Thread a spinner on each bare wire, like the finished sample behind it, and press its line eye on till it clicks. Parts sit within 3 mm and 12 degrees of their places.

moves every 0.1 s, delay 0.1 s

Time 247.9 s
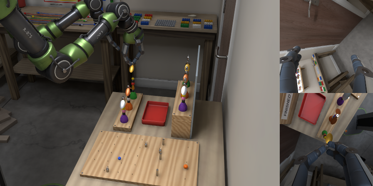C532 R492658570494600497407493464001t500491646i512511647m488506646e425628503 L482650627576556533448583478126t500575645i512426647m488426647e374636580

hold
hold
R499500498
hold
R499500499
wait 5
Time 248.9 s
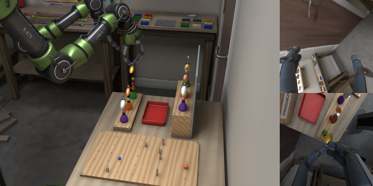C532 R492659570494600497407493464001t500491646i512511647m488506646e425628503 L482650627576556533448583478126t500575645i512426647m488426647e374636580

R499499498
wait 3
R500507498
R500515498
R500518498
R499515499
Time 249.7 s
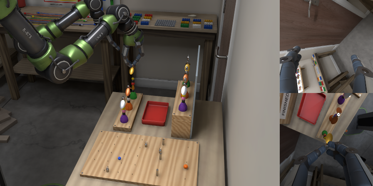C532 R492661570494600497407493464001t500491646i512511647m488506646e425629502 L482650627576556533448583478126t500575645i512426647m488426647e374636580

R499511499
R499507500
R499505499
R499504499
R499504499
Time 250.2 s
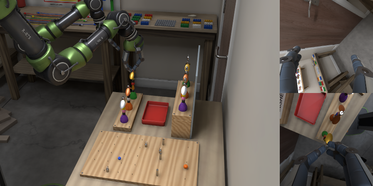C532 R492666570494600497407493464001t500491646i512511647m488506646e424629501 L482650627576556533448583478126t500575645i512426647m488426647e374636580

R500503499
hold
hold
hold
R499505499
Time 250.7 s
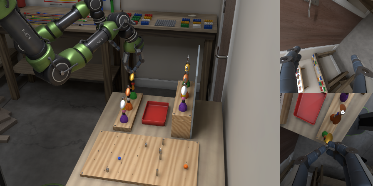C532 R492668570494600497407493464001t500491646i512511647m488506646e424629501 L482650627576556533448583478126t500575645i512426647m488426647e374636580

R499512499
R499517499
R499516499
R499511499
hold
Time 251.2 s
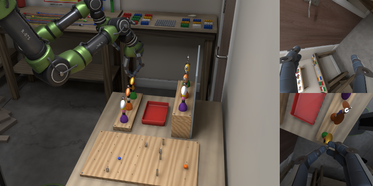C532 R492673570494600497407493464001t500491646i512511647m488506646e423630500 L482650627576556533448583478126t500575645i512426647m488426647e374636580

hold
hold
Rt500502499i500497499m500501500
Rt500498499i500500499m500504500
Rt500494500i500503499m500508500
Rt500492501i500504500m500509501
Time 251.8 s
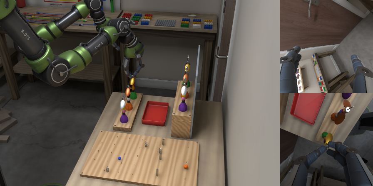C532 R492674570494600497407493464003t500490645i512512647m488508646e423630500 L482651627576556533448583478126t500575645i512426647m488426647e375636580

Ri500504500
Rt500496500
Rt500499500i500501500
hold
R499496499
R499489499
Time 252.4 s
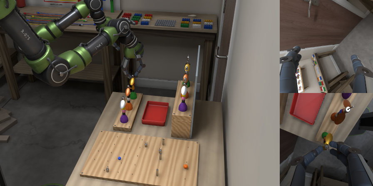C532 R492674570494600497407493464016t500483646i512516646m488516647e423630500 L482650627576556533448583478126t500575645i512426647m488426647e374636580

R500478495500501500500
R501466488500503500500
R503462476500507500500
R506465461500512500500
R508476448500515500500
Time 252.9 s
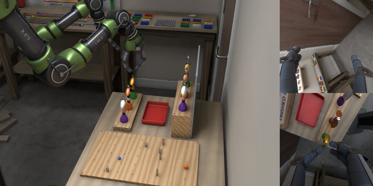C532 R493662565494600498405494469016t500483646i512516646m488516647e424630499 L482651627576556533448583478126t500575645i512426647m488426647e374636580

R509486441500517501500
R509497438500517501500
R510504438499517500500
R509511439499517500500
R509515440499517500500
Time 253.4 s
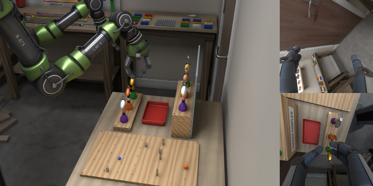C532 R498659539493600500400493495016t500483646i512516646m488516647e421634489 L482650627576556533448583478126t500575645i512426647m488426647e374636580

R508519441499517500500
R509521442500518500500
R509525443500518500500
R508528444499517500500
R507532446499517500500
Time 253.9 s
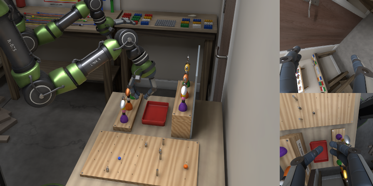C532 R503668512493600502403492522016t500483646i512516646m488516647e416637479 L482650627576556533448583478126t500575645i512426647m488426647e374636580

R507535449499517499500
R507538453500515499500
R506541458499511499500
R504540468499507500500
R502535479
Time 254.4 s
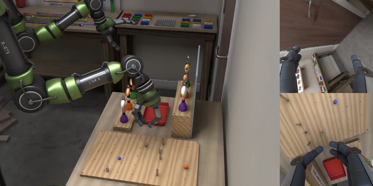C532 R506685491493600503410493543016t500483646i512516646m488516647e412638474 L482650627576556533448583478126t500575645i512426647m488426647e375636580

R501526488
R500517495500500499500
R499510498
R499505499
hold
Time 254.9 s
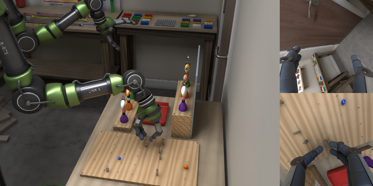C532 R507695487493600503411493545016t500483646i512516646m488516647e411638473 L482650627576556533448583478126t500575645i512426647m488426647e375636580

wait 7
R499500501
hold
hold
R499499500
hold
hold
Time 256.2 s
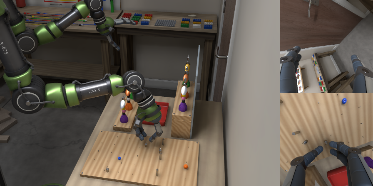C532 R507696487494600503411493545016t500483646i512516646m488516647e411638473 L482650627576556533448583478126t500575645i512426647m488426647e375636580

R499504500
R499509500
R499513500
R499514500
R499513499
R499510499
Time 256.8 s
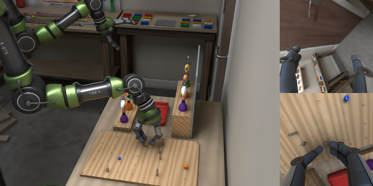C532 R507700487494600503411493545016t500483646i512516646m488516647e411638473 L482650627576556533448583478126t500575645i512426647m488426647e375636580

hold
hold
R499500500
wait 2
Rt500505500i500495500m500494500
hold
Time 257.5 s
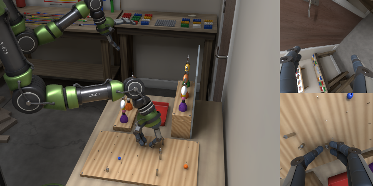C532 R507703487494600503411493545016t500483646i512516646m488516647e411638473 L482650627576556533448583478126t500575645i512426647m488426647e375636580

Rt500505500m500494500
R499500500t500505500i500495500m500494500
Rt500505500i500495500m500494500
Rt500503500i500498500m500494500
Rt500503498i500498498m500498498
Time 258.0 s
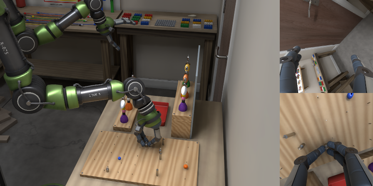C532 R507703487494600503411493545002t500490646i512511647m488507647e411638473 L482650627576556533448583478126t500575645i512426647m488426647e375636580

Ri500497498
Rt500505498i500494498m500498498
Rm500498500
R499498500
R499496500
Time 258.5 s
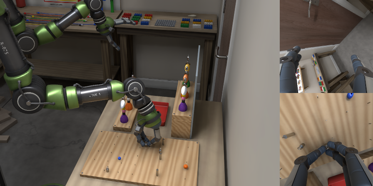C532 R507703487494600503411493545000t500491645i512511647m488504645e411638473 L482650627576556533448583478126t500575645i512426647m488426647e375636580

R499493500
R499489500
R499481504
R497469512
R496459524
